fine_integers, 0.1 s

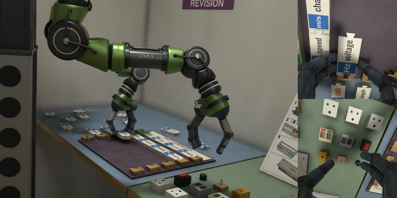R 430 -312 134, -1 0 -100, -68 73 1, 52, tips 0 -35 146, 12 34 147, -12 34 147. L 255 143 35, 0 0 -100, -93 -38 0, 35, tips 0 26 145, 12 -26 147, -12 -26 146. Base. Camera 35 -1212 449, 23 95 -20, 97 -22 7
42978,-31153,13387,11532,-29176,-98,5172,0,-3492,14595,1152,3400,14680,-1151,3380,14674,25529,14343,3521,-26063,17483,-23,3501,0,2635,14477,1152,-2566,14651,-1151,-2587,14629,0,0,0

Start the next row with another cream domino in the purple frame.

42977,-31155,13386,11530,-29172,-102,5197,0,-3486,14600,1152,3433,14684,-1152,3434,14679,25505,14424,3085,-26065,17482,-19,1949,0,1526,14174,1152,-1561,14358,-1151,-1629,14418,-1,-5,-1
